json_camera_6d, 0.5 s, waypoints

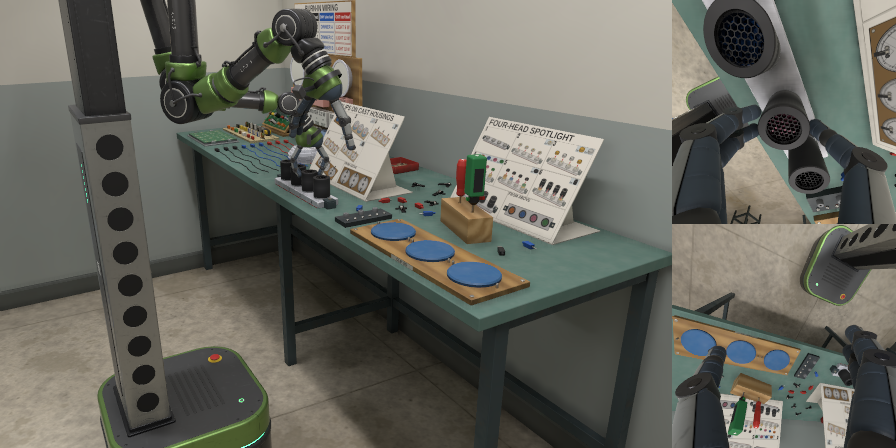R -30 -192 1271, -1 88 47, -83 -27 49, 126, tips 0 -75 146, 12 74 147, -12 74 147. L -89 -174 1933, -1 94 34, 100 1 2, 51, tips 0 35 145, 12 -33 146, -12 -33 146. Base. Camera 1380, -2 -94 -34
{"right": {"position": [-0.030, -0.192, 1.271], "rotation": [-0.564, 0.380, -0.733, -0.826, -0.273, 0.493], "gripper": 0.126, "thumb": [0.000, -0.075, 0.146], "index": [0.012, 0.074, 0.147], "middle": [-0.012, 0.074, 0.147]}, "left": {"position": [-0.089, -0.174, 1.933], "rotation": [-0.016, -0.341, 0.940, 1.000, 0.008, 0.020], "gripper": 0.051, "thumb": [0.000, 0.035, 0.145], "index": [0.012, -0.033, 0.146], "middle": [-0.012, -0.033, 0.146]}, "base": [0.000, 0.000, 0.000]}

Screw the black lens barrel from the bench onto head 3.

{"right": {"position": [-0.030, -0.192, 1.271], "rotation": [-0.564, 0.380, -0.733, -0.826, -0.273, 0.494], "gripper": 0.126, "thumb": [0.000, -0.075, 0.146], "index": [0.012, 0.074, 0.147], "middle": [-0.012, 0.074, 0.147]}, "left": {"position": [-0.089, -0.174, 1.933], "rotation": [0.463, -0.312, 0.830, 0.886, 0.169, -0.431], "gripper": 0.032, "thumb": [0.000, 0.014, 0.140], "index": [0.012, -0.018, 0.144], "middle": [-0.012, -0.019, 0.144]}, "base": [0.000, 0.000, 0.000]}
